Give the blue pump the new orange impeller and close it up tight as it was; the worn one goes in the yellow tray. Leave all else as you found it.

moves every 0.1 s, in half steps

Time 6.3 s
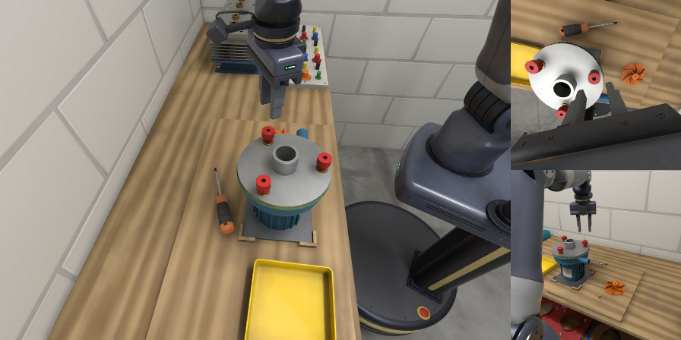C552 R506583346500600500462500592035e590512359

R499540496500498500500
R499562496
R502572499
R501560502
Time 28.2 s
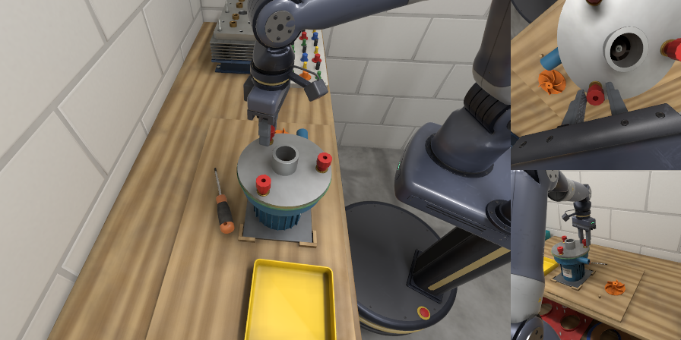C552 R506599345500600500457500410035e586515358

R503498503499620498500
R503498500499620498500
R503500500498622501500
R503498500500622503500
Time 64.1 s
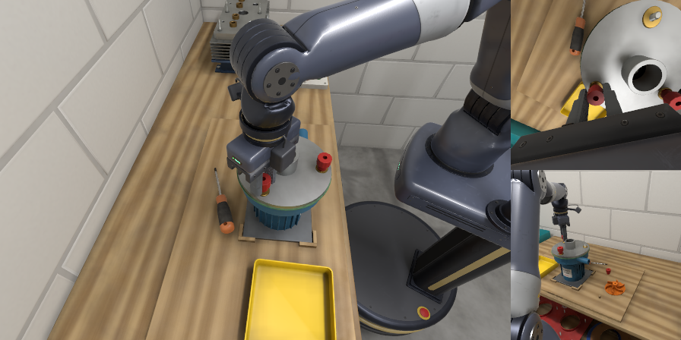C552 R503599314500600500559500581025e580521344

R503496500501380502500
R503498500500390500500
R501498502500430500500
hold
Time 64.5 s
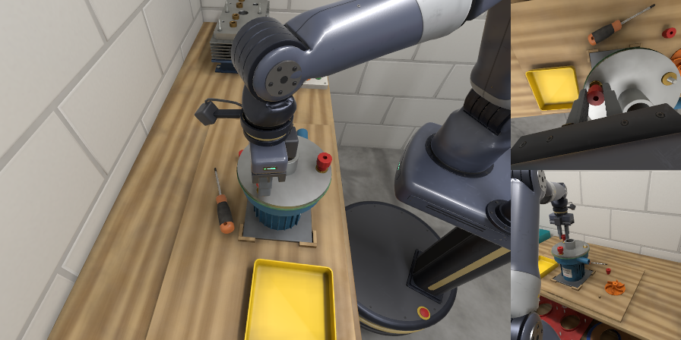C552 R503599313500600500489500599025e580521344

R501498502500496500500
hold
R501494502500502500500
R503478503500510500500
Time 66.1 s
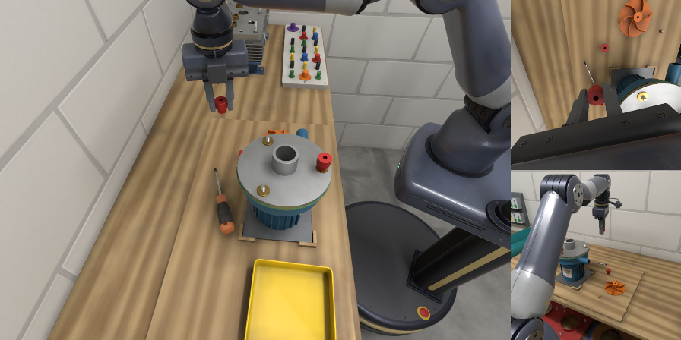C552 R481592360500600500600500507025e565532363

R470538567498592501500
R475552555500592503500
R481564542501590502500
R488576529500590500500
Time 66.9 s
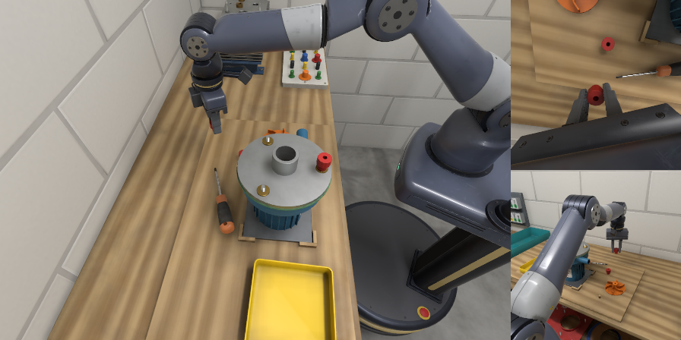C552 R473625375500600500529500404025e555546370

R502596499498574501500
R503580500498548501500
R503558500
R503538500
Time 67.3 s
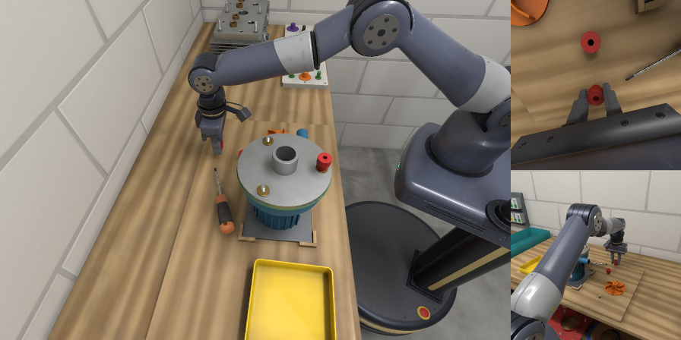C552 R473642375500600500494500400025e552552370

R503524500501500502510
R503508500
hold
hold
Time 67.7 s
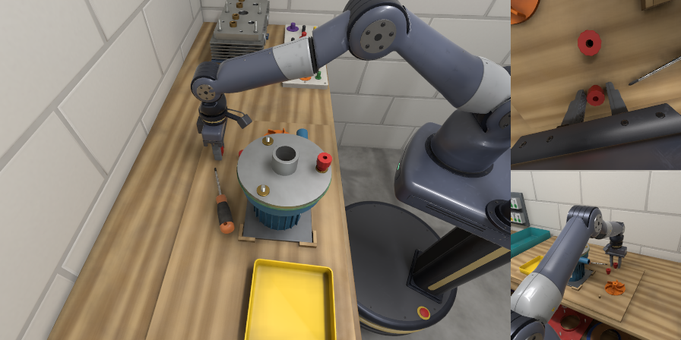C552 R473646375500600500494500400035e552554370

hold
R501498502
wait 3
R503476500
R503450500500502500500
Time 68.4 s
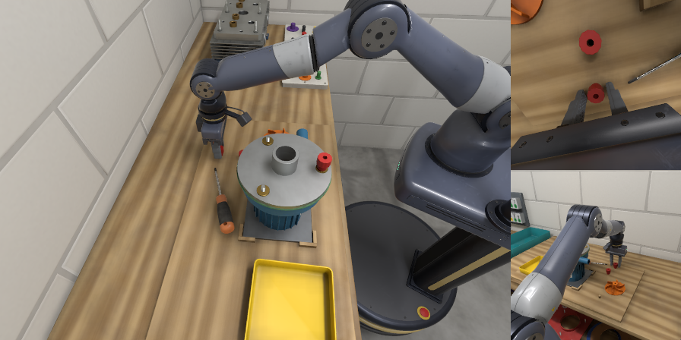C552 R473643375500600500494500400035e552553370

R503424500500518500500
R504408499500538500500
R503396500500552500500
R503394500500560500500
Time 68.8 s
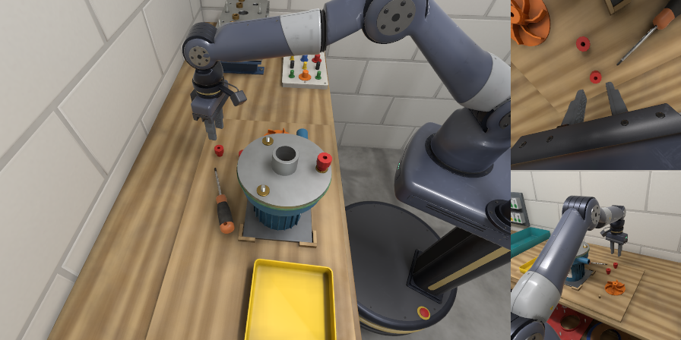C552 R473623375500600501465500407035e556546370

R509396498497564500500
R514396491498566501500
R527404483500570500500
R540412469499576498500
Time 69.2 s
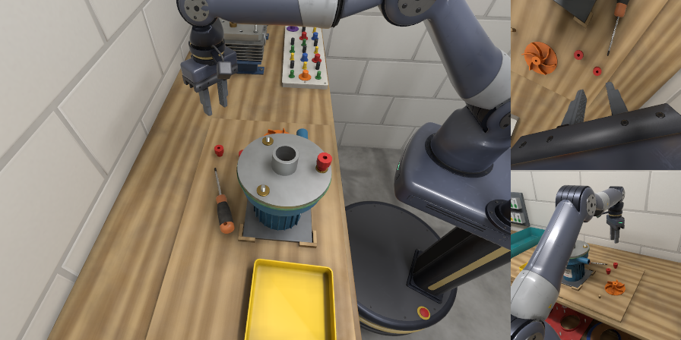C552 R477602372500600500423500436035e561538369

R556424458499582498500
R567442449500582500500
R578462440500578500500
R581480438498570501500
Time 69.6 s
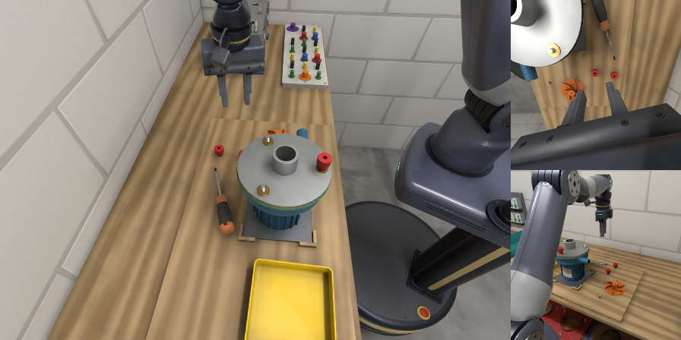C552 R489591362500600500401500483035e574524364

R582492436498564501500
R584496435499562498500
R582498436499560498500
R582498436500560500500
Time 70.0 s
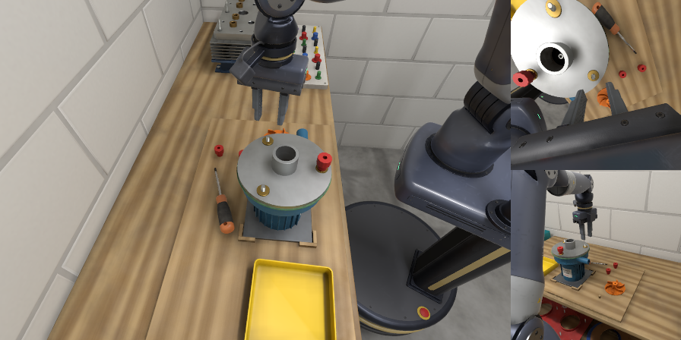C552 R509591346500600500406500535035e589513359

R582498436500560500500
R581498438497560500500
R578498440497556500500
R573498444499552498500
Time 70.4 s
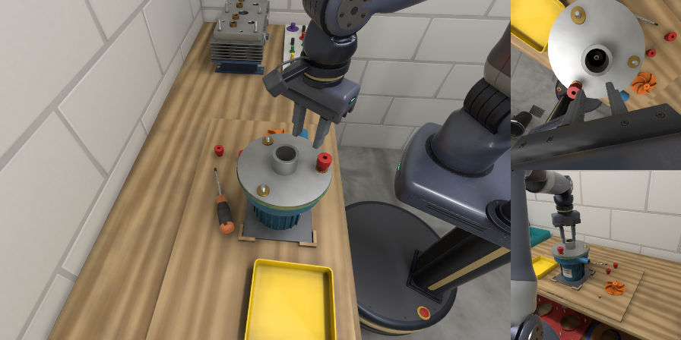C552 R524590334500600500426500567035e602507356

R555500457499542498500
R538500471500530500500
R520498486500514500500
R507498496
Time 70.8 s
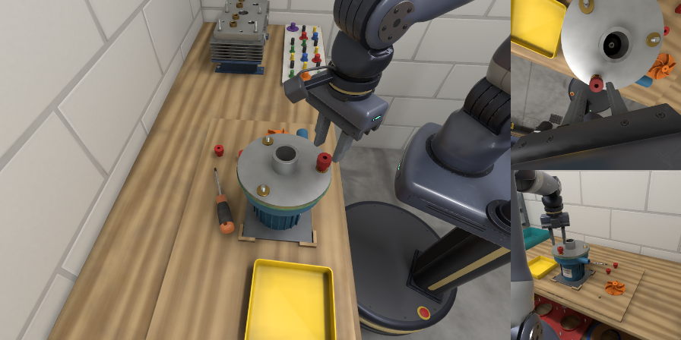C552 R532590326500600500443499582035e608505355

hold
hold
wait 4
R500498503
hold
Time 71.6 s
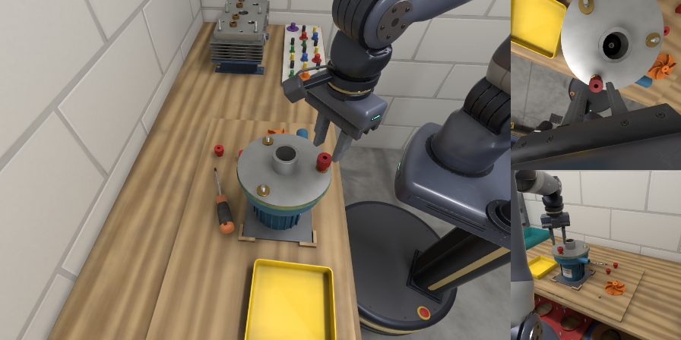C552 R532590327500600500443500582035e607505355

hold
hold
R503522503
R503544503
R501548502
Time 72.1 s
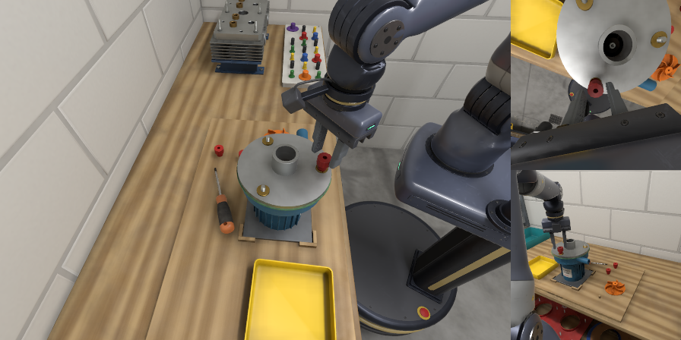C552 R532596327500600500443500582035e606505355

R503540500500500500464
R503524500
hold
hold
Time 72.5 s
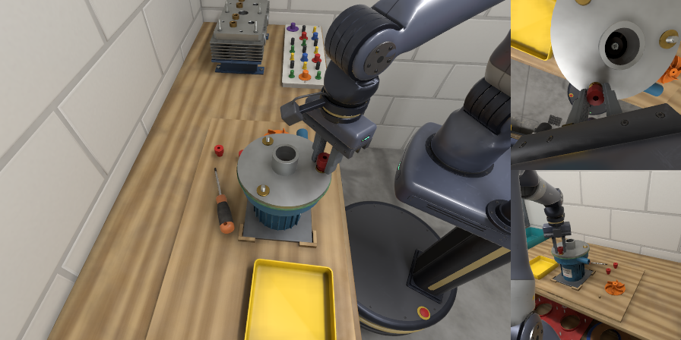C552 R532601327500600500443500582025e604506354

R501500502498492501500
R501500502500452500500
R501500502500406500500
R503500500500382500500
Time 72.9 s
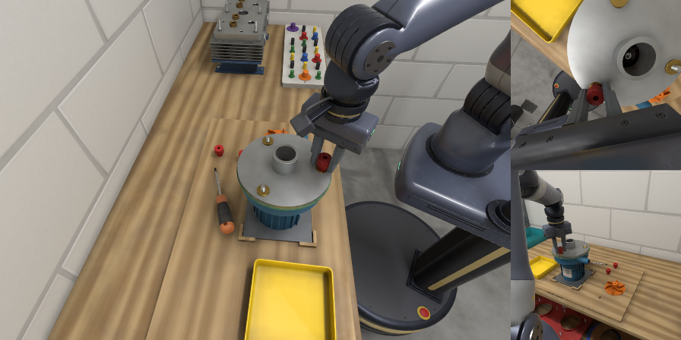C552 R532601327500600500413500549025e604506354

R503500500500378500500
R503500500500378500500
R503500500501378502500
R503500500501380502500
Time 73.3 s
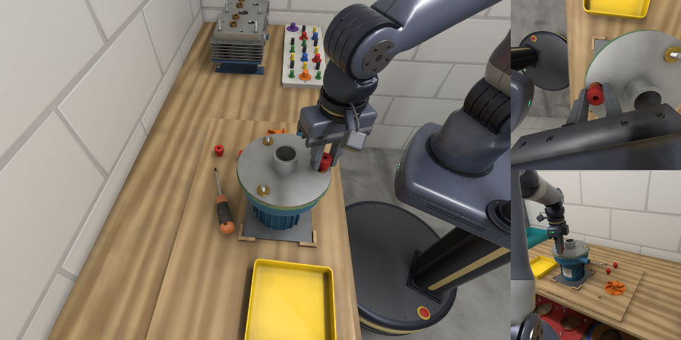C552 R532601327500600499404500473025e604506354

R504500502501378502500
R504500502501378502500
R504500502501382502500
R504500502501380502500
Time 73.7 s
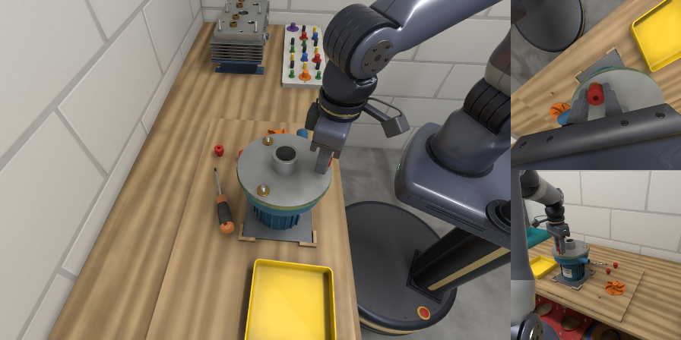C552 R532600327501600500471500404025e604506354

R504500502501378502500
R504500502501380502500
R504500502501380502500
R504500502501380502500
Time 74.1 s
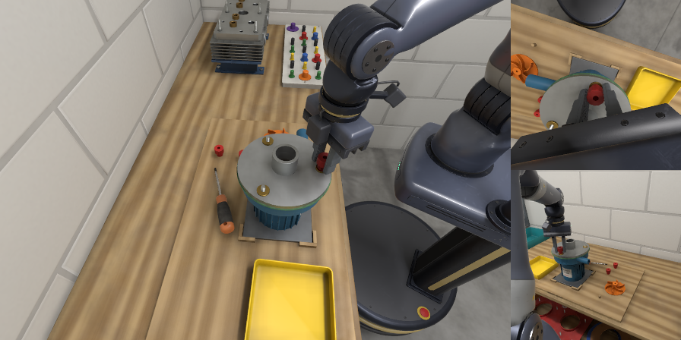C552 R532600327500600500557499418025e604506354

R504500502501380502500
R504500502501380502500
R503500503501376502500
R503500503501378502500
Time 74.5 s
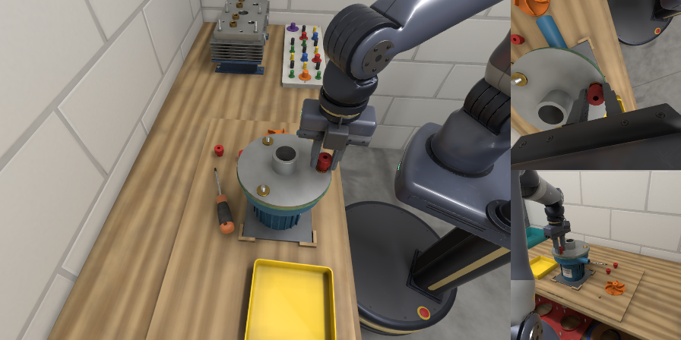C552 R532600327501600500600499492025e604506354

R503500503501380502500
R503500503501380502500
R503500503500378503500
R503500503500380503500
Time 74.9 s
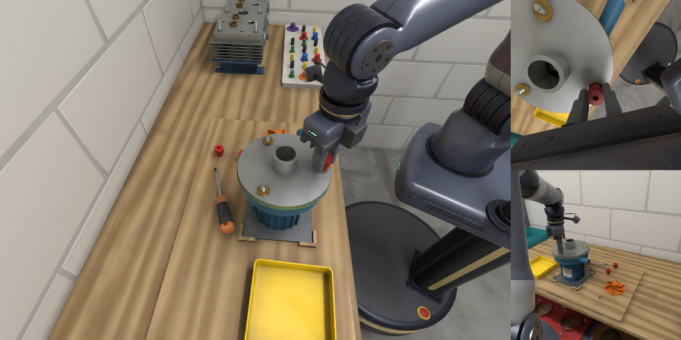C552 R532600327501600500569500573025e604506354

R503500503500380503500
R503500503500380503500
R503500503500386503500
R501500502500430503500
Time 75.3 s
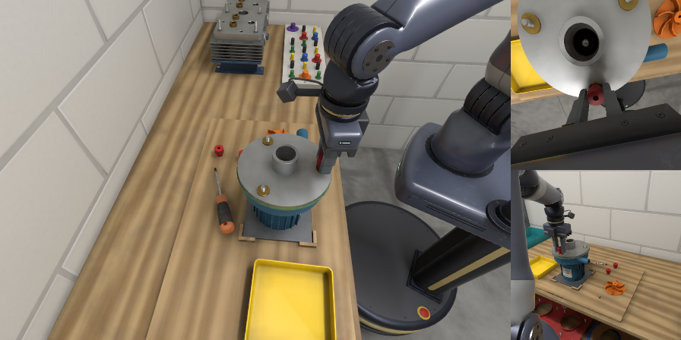C552 R532600327501600500500500600025e604506354

R501500502500472503500
hold
hold
R501500502498550501510
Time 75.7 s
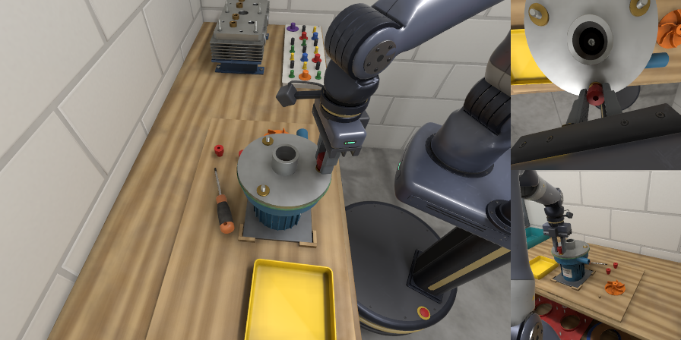C552 R532600327500600500492500600026e604506354

R501500502498600501500
R501500502498620501500
R501498502500620500500
R501498502500622500500
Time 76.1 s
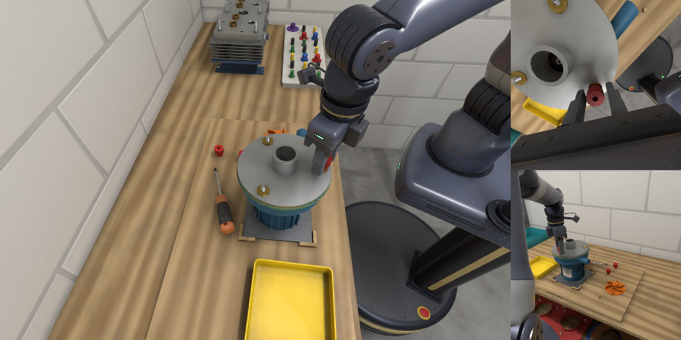C552 R532601327500600500572500570035e604506354

R501498502500620500500
R501498502498622501500
R501498502497622500500
R504500502497620500500
